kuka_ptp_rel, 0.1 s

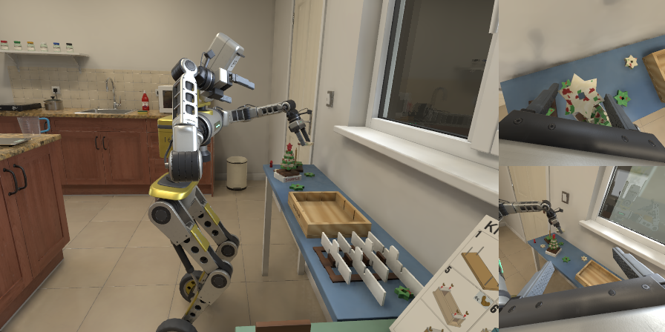R joints 59 72 30 138 -58 87 7, 230 -213 1236, 69 66 -29, 71 -56 42, 110. L joints 87 68 -74 103 -96 74 15, 521 308 976, 48 -18 -86, -35 -94 0, 84. Torso joints 334. Base. Camera 361 -1225 1276, -8 96 -28, 100 9 3

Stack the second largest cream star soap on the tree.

L: PTP_REL {A1 -0.17, A2 2.67, A3 1.05, A4 -1.37, A5 2.88, A6 0.63, A7 -5.78}
L: GRIP(73.9)
